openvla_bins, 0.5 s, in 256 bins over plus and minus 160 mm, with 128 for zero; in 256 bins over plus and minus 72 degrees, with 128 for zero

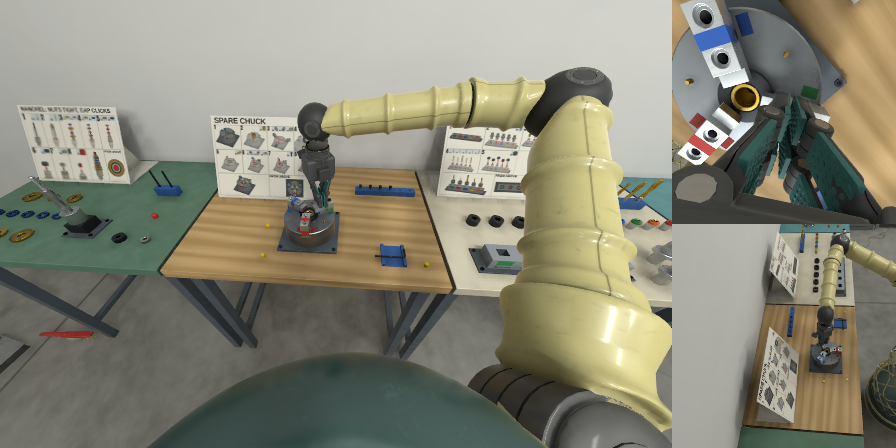R -49 -79 699, 0 71 71, 91 -29 29, 3. Base. Head -15 45. Camera 1426, 0 -71 -71

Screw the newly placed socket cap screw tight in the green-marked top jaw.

128 128 128 128 133 133 41 128 128 128 128 128
